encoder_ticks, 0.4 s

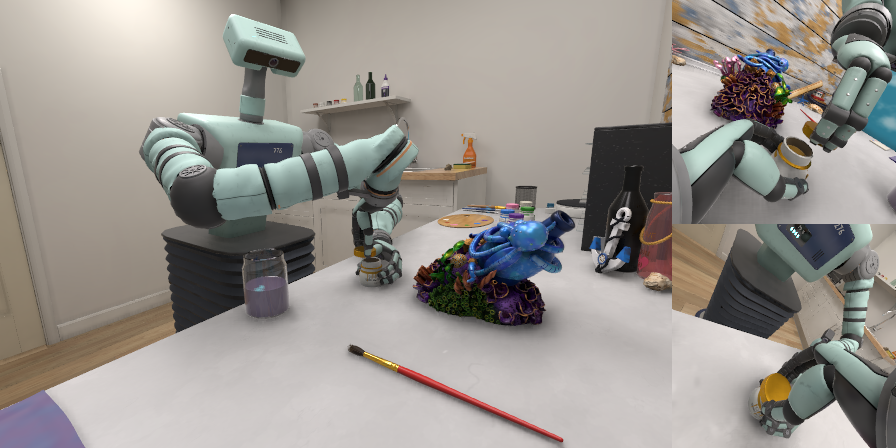R joints 78 39 -47 82 150 -124 -38, 499 -78 79, -1 -1 -100, -77 64 0, 35, tips 13 15 104, 17 62 105, 3 62 105. L joints 52 40 -62 110 4 -30 142, 504 -57 22, 0 -94 -35, -100 0 -1, 39, tips 14 -13 104, 19 -63 105, 3 -65 105. Torso joints 140. Camera 847 -603 254, -61 77 -20, 79 61 -4
2941,2488,1512,2981,3754,642,1620,35,13,15,104,17,62,105,3,62,105,2644,2508,1345,3295,2090,1704,3665,39,14,-13,104,19,-63,105,3,-65,105,140

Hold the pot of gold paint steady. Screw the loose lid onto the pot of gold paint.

2953,2455,1509,2956,3732,652,1618,20,16,46,94,17,41,99,4,50,101,2644,2508,1343,3293,2092,1703,3665,24,16,-45,95,17,-42,99,3,-51,101,140
